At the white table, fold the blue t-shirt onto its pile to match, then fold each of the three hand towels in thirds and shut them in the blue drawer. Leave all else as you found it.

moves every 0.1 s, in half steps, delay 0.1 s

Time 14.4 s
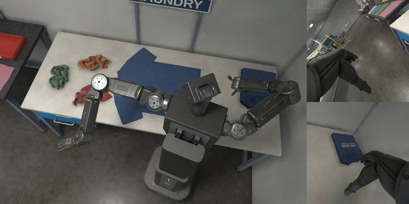C563 R645836440496600499592504538081t513490603i518589604m503590605r489590602l476588586e665744388 L381833349484598491599516497081t513510603i518411604m503410605r489410602l476412586e433768414

R489542492501500498500e491524526 L502554507502546491500
R489542492501500498500e487522528 L501552508502546491500
R488540493502500497500 L501552508502546491500
R486540492 L501552508502546491500
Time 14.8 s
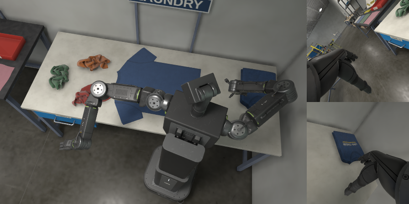C563 R643842440497600499592503538081t513490603i518589604m503590605r489590602l476588586e664748392 L381842350487599495596511473081t513510603i518411604m503410605r489410602l476412586e432775407

R487540490 L501554508502546491500
R487542490501500498500 L501554508500544490500e497528450
R489542492 L501554508500544490500e495518444
R488542493501500498500 L500550507500544490500e496510442
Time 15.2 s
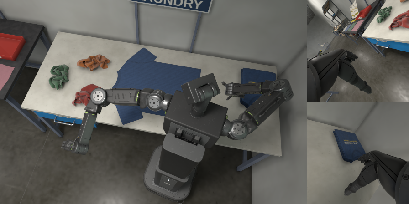C563 R641849439498600500592502538081t513490603i518589604m503590605r489590602l476588586e662752396 L381851352492600498586506449081t513510603i518411604m503410605r489410602l476412586e431782400

R488542493 L500550507502546491500e498512439
R486540492501500498500 L500550507502546491500e501518438
R489538492 L500548507500544493500e505522444
R492528494501500498500 L502534504501530496500
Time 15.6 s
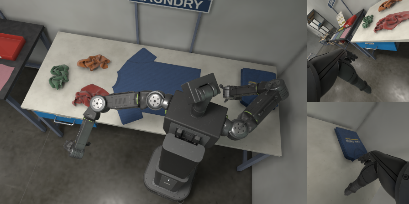C563 R639855438499600500593501538081t513490603i518589604m503590605r489590602l476588586e660757400 L381860354498600500571501430081t513510603i518411604m503410605r489410602l476412586e431784391

hold
hold
L501500498500502500500
hold
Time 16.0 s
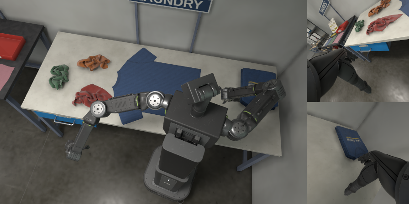C563 R637859437500600500593500538081t513490603i518589604m503590605r489590602l476588586e659760401 L381864355500600500561500421081t513510603i518411604m503410605r489410602l476412586e432787386

hold
L501498498
hold
R502498497500498500500t500501500i500499500 L504496505t500499500i500501500r500501500
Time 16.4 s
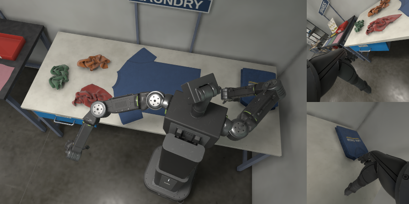C563 R637859437500600500593500538081t513490603i518589604m503590605r489590602l476588586e659760401 L381864355500600500561500421081t513510603i518411604m503410605r489410602l476412586e432787386

R504496498500486500500m500499500e514502485 L518492539500504500500m500501500
R508490499500472500500t500502500r500499500l500499500e524504471 L537486578500506500500t500498500i500501500r500501500l500501500
R510488500500460500500t500500501e535506456 L550480610500510500500t500500501
R512486501500454500500m500499500r500498500l500499500e542502447 L558478626501510498500m500501500r500501500l500501500
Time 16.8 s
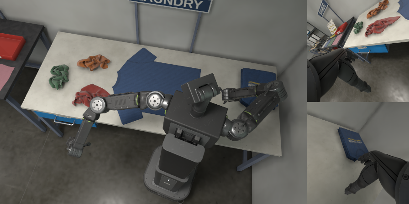C563 R638858437500600500589500546081t513491603i518588604m503589605r489589602l476587586e661760400 L384863362499600500559500419081t513509603i518412604m503411605r490411602l477413586e431784391

R512484501500454500500r500499500e540508443 L560476630501512498500
R512484501500454500500t500501501i500499501r500499500l500500501e540508440 L560476630501512498500t500498501i500501501m500502500r500501500l500500501
R510484500502454501500m500499500l500499501e541506436 L562478628501512498500t500499501m500501500
R510482500502452501500i500498501r500499500l500499501e537510433 L560478627501512498500r500501500l500501501
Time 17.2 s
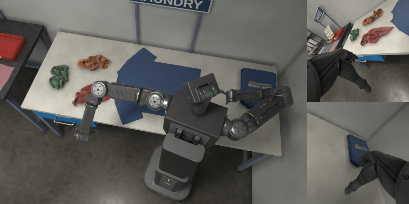C563 R640856438500600500574500567081t513491604i518588605m503588605r490588602l476587586e667761391 L393860382499600500554500416081t513508604i518413605m503413605r490412602l476413586e432775410

R513482500502452501500t500501500m500498500e536506432 L560476627501512498500t500499500m500501500
R513484500500452500500m500498500r500499500e532508434 L560478630501512498500r500501500
R513484500503454500500i500499500e527508433 L560476630501512498500i500501500r500501500
R511486498502454501500t500501500i500499500m500498500r500498500l500499501e525510436 L563478627501514498500t500499500i500502500m500502500r500502500l500501501e544424558
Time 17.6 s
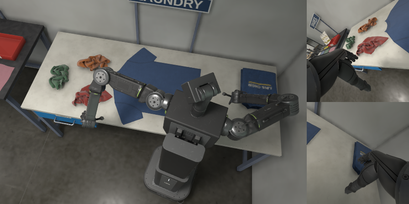C563 R641853439500600500554500584081t513493604i518586605m503586605r490587602l476586587e673762381 L402856403499600500549501413081t513507604i518414605m503414605r490413602l476414587e437762423

R510484500502458501500i500499500e520514440 L573478612501524498500
R510484500502460501500t500502500i500499500m500498500r500498500l500499501e519512442 L587478595501534498500t500499500i500501500m500502500r500502500l500501501
R511486498500464500500e514510451 L596482579500544500500
R511488498502464501500t500502500i500498500m500498500r500498500e512510454 L599482574500550500500t500498500r500502500
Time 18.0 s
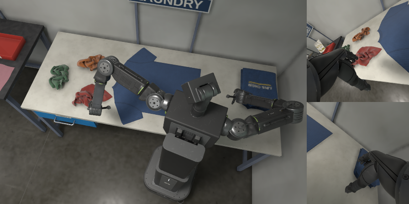C563 R643851439500600500533500594077t513494604i518584605m503584605r490585602l476585588e677764371 L413853421499600500537501407077t513506604i518416605m503416605r490415602l476415588e443751432

R511488498500466500500i500499500m500499500r500499500l500499500e511510456 L601482573501552498500i500501500m500501500r500501500l500501500
R511488498502466501500t500501500i500498500m500498500r500498500e508506463 L602482574500552497500i500502500m500502500r500501500
R512486501503466500500i500499500m500499500r500499500e508504463 L603484572500552497500r500501500
R512486501503464500500t500502500i500499500m500498500r500498500l500501500e504502471 L603484572500552497500t499498500i500502500m500502500r500502500l500499500
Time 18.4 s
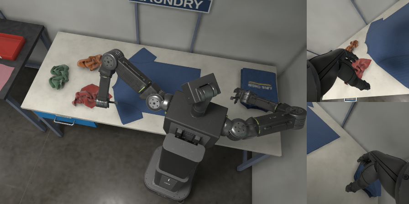C563 R644849439500600500514500599073t513496604i518582606m503582605r490583602l477581589e679765364 L429851434499600500510500401074t513504604i518418605m503417605r490417602l477419589e450744437

R510488500500464500500m500499500r500499500e505500474 L603484572501552498500
R510486500500464500500i500498500m500498500r500498500l500501500e503496480 L603482572501552498500t500498500i500502500m500502500r500502500l499500500
R510486500500464500500e502496484 L603482572501552498500
R510488500500464500500t500502500m500498500r500498500l500499501e501494488 L602484574500552500500t500499500i500501500m500502500r500502500
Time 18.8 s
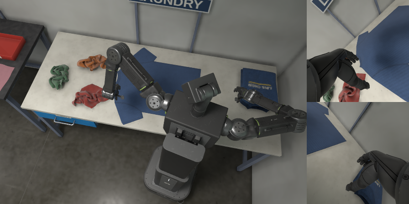C563 R646847440500600500494500600070t513498604i518580606m503581605r490581602l477582589e679765360 L445848446499600500482500402069t513502604i517420605m503419605r490419602l477419589e457737441

R511488498500466500500i500499500e502492491 L601484573500552500500t500499500i500501500e542464511
R510488500500466500500i500499500m500498500r500498500l500499501e501490496 L601484573500552500500t500498500i500501500m500502500r500502500l500501501e528464499
R510486500500466500500i500499500m500499500r500499500e500492497 L601482573501552498500t500494500i500502500e507464480
R508486499502464501500t499501500i500498500m500499500r500499500e501496498 L599482569501552498500t500498500m500502500l501500500e489470472
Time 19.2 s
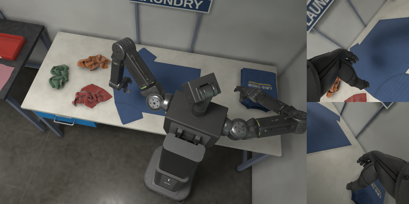C563 R648846440500600500475500597066t513500604i517579606m503579605r490579602l477580590e680764358 L461846458499600500455499411066t513500604i517421605m503421605r490421602l476420590e464732444

R507488500502466501500i500499500m500499500r500499500e500502497 L590484550501550498500r500501500l500501500e488480476
R506488502503468500500t500502500i500499500m500498500r500498500l499500500e500510497 L581486525501550498500i500501500r500501500l500501500e490488483
R504492501501470498500i500499500e501518496 L575490506501548498500m500501500r500501500e499494494
R506492499500472500500t500502500i500498500e501522496 L571492498500548500500t500499500r500502500e500498497
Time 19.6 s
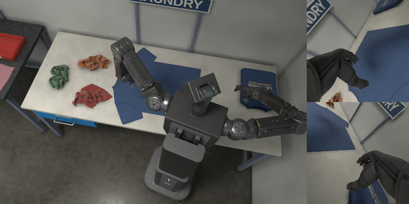C563 R649844440500600500458500591064t513501604i517577606m503577605r490577602l477577591e680764358 L476844466500600500432500427063t513498604i517423605m503423605r490422602l477422590e463727440

R506492499500472500500m500499500l500501500 L571494495500546500500i500501500m500501500l501502501e498500499
R506492499500472500500t500502500m500499500r500499500 L569492494500546500500i500502500m500502500l500501501e500500500
R506492499500470500500i500499500m500499500 L569492494501546498500t500494500i500503500e510500510
R504494501500472500500i500499500m500498500r500498500l500499500 L569492494501548498500t500498500i500502500m500502500r500501500l500501500e518500516
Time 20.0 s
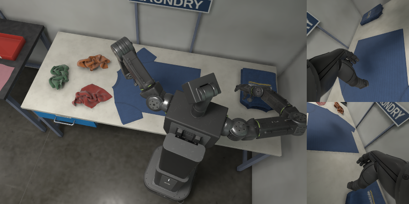C563 R650843441500600500444500583060t513503604i517576605m503576605r490576602l477577591e680767357 L487843466499600500415499447060t513497604i517424605m504424605r490424602l477423591e463727440

R506492502502472501500i500499500 L569492494500548497500e524502521
R506494502502472501500t500502500i500498500r500498500l500499501 L569494494500548500500i500501500m500501500r500502500l500501500e527502520
R507492500500472500500m500499500 L569494494500546500500m500501500e532502524
R506492499500472500500m500499500l500498501 L571492495500546500500t500499500r500502500e538502526
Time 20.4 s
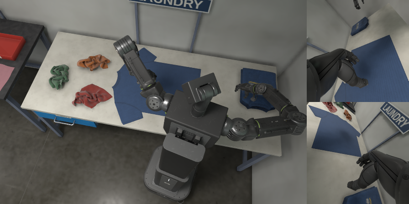C563 R651842441500600500432499573057t513504604i517574605m504574605r490574602l477577591e680768358 L498842465499600500404500471056t513495604i517426605m504426605r490425602l477424591e466727442

R506492499500472500500m500499500r500499500 L569492494498546499500t500499500i500501500m500501500e543502529
R506492499500472500500t500501500i500499500m500498500r500498500 L569492494498546499500m500502500l500501501e547502530
R504492501500472500500t500506500i500498500m500499500 L569492494498548499500t500495500i500503500r500501500e550502530
R506494499500472500500t500502500m500498500l500499500 L569494494501548498500t500498500i500502500m500502500r500502500l500502500e553502529
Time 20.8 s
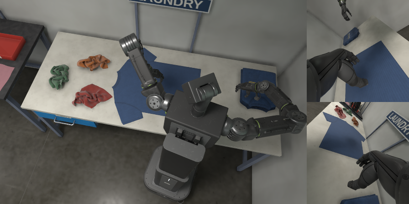C563 R652841442500600500421500562055t513506604i517573605m504573605r490573602l477574592e679769360 L509841465499600500400499496054t513494604i517427605m504427605r490427602l477424591e472727446

R504492501500472500500 L569492494501548498500t500495500i500503500l500502500e554504528
R504492501500472500500i500499500r500499500l500499500 L570492493501546498500t500499500i501500500m499500500e558504526
R504492501500472500500m500499500 L570492493500546500500t500501500m500501500e556506525
R506494499501472498500 L565494493500544500500e549508521
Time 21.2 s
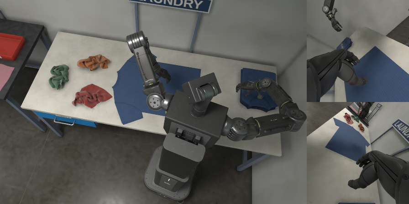C563 R653840442500600500413500549051t513508604i517571605m504571605r490572602l477573592e679770363 L521840465499600500403499522049t513490604i518429605m503428605r490428602l477427592e481727451

R501494498500480500500 L546494495500532500500l500501500e529510514
Li499500500e514508508
R497496498500496500500t500501500
hold
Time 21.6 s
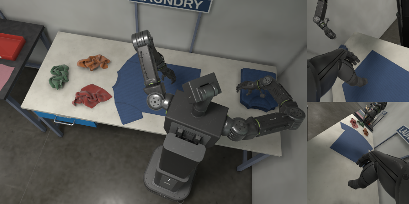C563 R654839442499600500408499539051t513507604i517571605m504571605r490572602l477573592e678771366 L528839464499600500408499538050t513492604i518429605m504429605r490428602l477428592e487728453

hold
hold
R501500498
hold
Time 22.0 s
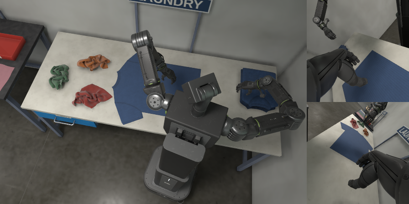C563 R653839442500600501408500539050t513508604i517571605m504571605r490572602l477573592e678770366 L528839464499600501408499539050t513492604i517429605m504429605r490428602l477428592e486728453

B495504503
B485511508
B474519515
L486498492 B465526520
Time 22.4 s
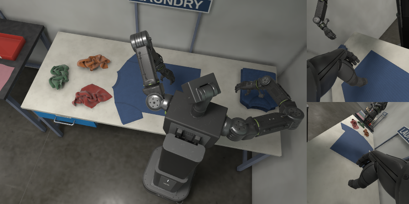C563 R650840442499600500407499538050t513508604i517571605m504571605r490572602l477573592e676771365 L524839462499600500407499537050t513492604i517429605m504429605r490428602l477428592e483728451

B457532525
B451536528
B447539530
B446539530
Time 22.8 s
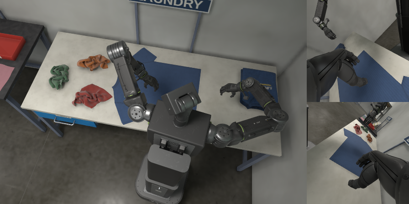C563 R622839436500600501405500531050t513508604i517571605m504571605r490572602l477573592e657770362 L495839447500600501405499530050t513492604i517429605m504429605r490428602l477428592e458728435

B448538530
B452535528
B457532525
B464526520
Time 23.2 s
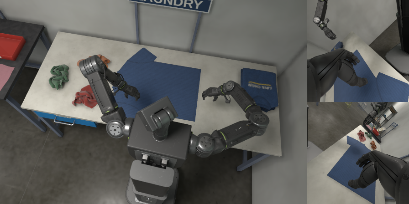C563 R592839428500600500403500523050t513508604i517571605m504571605r490572602l477573592e633771358 L465839429500600501403500522050t513492604i517429605m504429605r490428602l477428592e429728413

B474520515
B485512509
hold
hold
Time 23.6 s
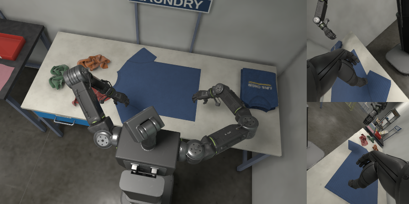C563 R578839424500600501402500519050t513508604i517571605m504571605r490572602l477573592e619771355 L451839419500600501402500518050t513492604i517429605m504429605r490428602l477428592e414728400

hold
hold
R493494492
hold
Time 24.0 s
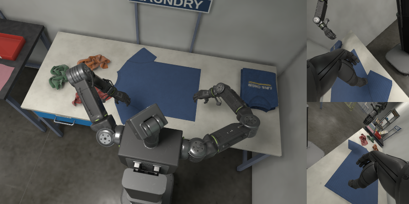C563 R580840425499600500402499519050t513508604i517571605m504571605r490572602l477573592e620771355 L453839420499600500402499519050t513492604i517429605m504429605r490428602l477428592e414728400

hold
hold
hold
hold
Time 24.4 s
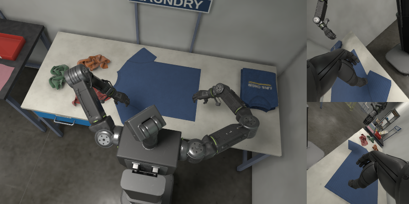C563 R579839424500600500402500519050t513508604i517571605m504571605r490572602l477573592e620771355 L452839419499600500402499519050t513492604i517429605m504429605r490428602l477428592e414728400

hold
hold
hold
R497502498 L500504497
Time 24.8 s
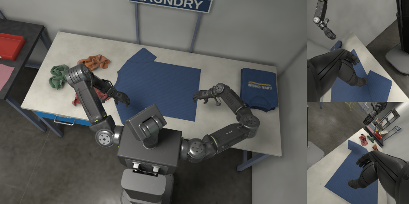C563 R579839424500600500402499519050t513508604i517571605m504571605r490572602l477573592e620771355 L452839420499600500402499519050t513492604i517429605m504429605r490428602l477428592e414728400

R498514499e499516504 L498514499e503516502
R500528500e498530503 L500526500e503530502
R501542498e498544503 L498540499e502544501
R500552497e498552503 L500552497e502554504
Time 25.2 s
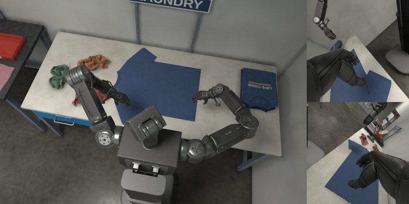C563 R579843424500600500402500519050t513508604i517571605m504571605r490572602l477573592e620774355 L452843420499600500402499519050t513492604i517429605m504429605r490428602l477428592e414732400

R498562496e496558505 L500564497e500564507
R498562496e496560505 L500562497e501564506
R498562499e496560505 L498562499e501564506
R498554499e498558503 L498556499e502558501
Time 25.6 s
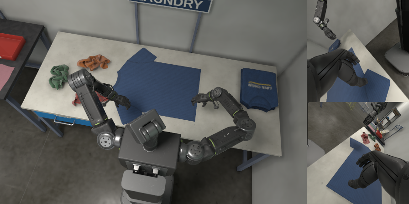C563 R579852424500600500402500519050t513508604i517571605m504571605r490572602l477573592e620781355 L453851420499600500402499519050t513492604i517429605m504429605r490428602l477428592e414739401

R500554497e498558503 L498556499e502558501
R500554497e498558503 L500556497e502558501
R500556497e498558503 L500556497e502558501
R500558497e498560503 L500558497e503560502
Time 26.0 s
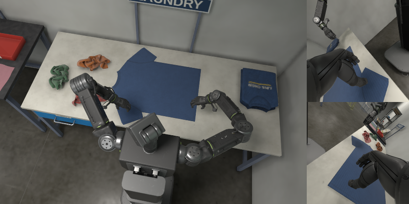C563 R579861424500600500402500519050t513508604i517571605m504571605r490572602l477573592e619790355 L452861420499600500402499519050t513492604i517429605m504429605r490428602l477428592e413748401

R498558499e498560503 L498558499e503560502
R498556499e498560503 L498556499e503558502
R498554499e498558503 L498554499e502558501
R500554497e498558503 L500556497e502558501
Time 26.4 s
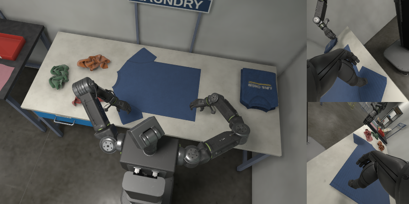C563 R579871424500600500402500519050t513508604i517571605m504571605r490572602l477573592e619802355 L452871420499600500402499519050t513492604i517429605m504429605r490428602l477428592e414760401

R500556497e499558502 L500556497e502558501
R500556497e498558503 L500556497e502558501
R500554497e498558503 L500554497e502558501
R498552499e499556502 L498552499e503554500
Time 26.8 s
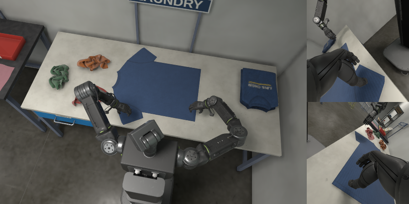C563 R579879424500600500402500519050t513508604i517571605m504571605r490572602l477573592e619808355 L452879420499600500402499519050t513492604i517429605m504429605r490428602l477428592e413767401

R498544499e499552502 L498544499e505548496
R498532499e499542502 L498532499e505536496
L500518497
R500506497
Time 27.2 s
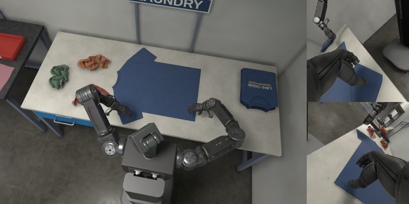C563 R579886424500600500402500519050t513508604i517571605m504571605r490572602l477573592e620817355 L452886420499600501402499518050t513492604i517429605m504429605r490428602l477428592e414774400

hold
hold
hold
R494522501 L502522501
R490544503 L505544504e486548519
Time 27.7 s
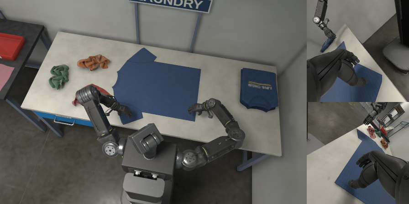C563 R579887424500600500402499519050t513508604i517571605m504571605r490572602l477573592e620818355 L452887420499600500402499519050t513492604i517429605m504429605r490428602l477428592e414776401

R488562506 L507562508e478568526
R485568506 L506568509e475576524
R485568506 L506570509e478578523
R484568505 L507570508501500498500e482578521
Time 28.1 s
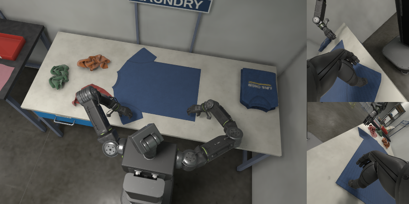C563 R578895425499600500402499519050t513508604i517571605m504571605r490572602l477573592e618822358 L453895421499600500402499519050t513492604i517429605m504429605r490428602l477428592e411784404

R486568505 L508568506500500497500e499568524
R486566505 L508558506e535546534
R489548504 L505538504501500498500e547522530
hold
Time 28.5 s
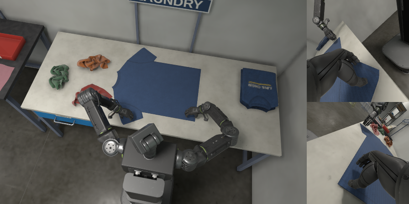C563 R576906426499600500402499519050t513508604i517571605m504571605r490572602l477573592e615827361 L455906422500600499402500519050t513492604i517429605m504429605r490428602l477428592e411795408

R498510499 L502506501
hold
hold
hold
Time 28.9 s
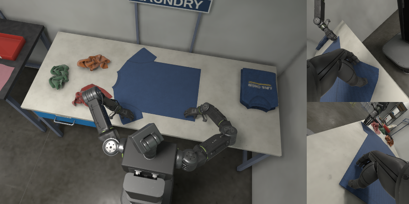C563 R575909427500600500402499519050t513508604i517571605m504571605r490572602l477573592e614829362 L455908423500600500402500519050t513492604i517429605m504429605r490428602l477428592e415795410

R500498500498500499500
L500492497
L500458497e491468486
L500420497e483436470
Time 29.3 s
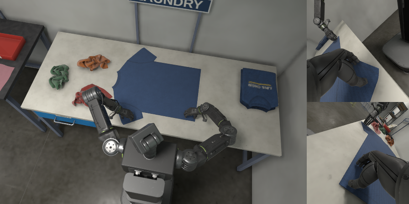C563 R575909427500600500402500519050t513508604i517571605m504571605r490572602l477573592e614829363 L455908423500600500402500519050t513492604i517429605m504429605r490428602l477428592e415795410

L501388498e475416454
L500374497e473410445
L500370497e472412437
L500376497e475422436
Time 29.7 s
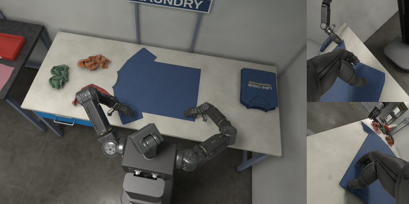C563 R575909427500600500402500519050t513508604i517571605m504571605r490572602l477573592e614829363 L455891423501600501402500519050t513492604i517429605m504429605r490428602l477428592e411784404

L500410497e482448454
Le492472474
hold
L498494499499500502500
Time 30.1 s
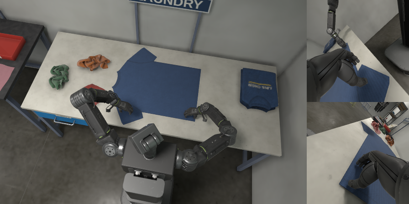C563 R575909427500600500402500519050t513508604i517571605m504571605r490572602l477573592e614829363 L455877423500600501402500519050t513492604i517429605m504429605r490428602l477428592e408773395

hold
hold
hold
hold
hold
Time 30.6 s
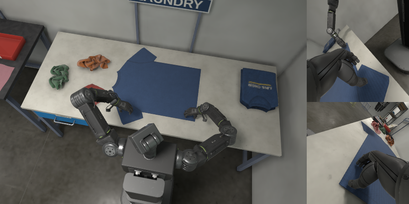C563 R575909427500600500402500519050t513508604i517571605m504571605r490572602l477573592e614829363 L455877423500600500402500519050t513492604i517429605m504429605r490428602l477428592e408773395

L498498503503498500500
L489494514510490497500
L476490532519478494500
L457484551531464496500e447504461
L434482565541450496500e433506445
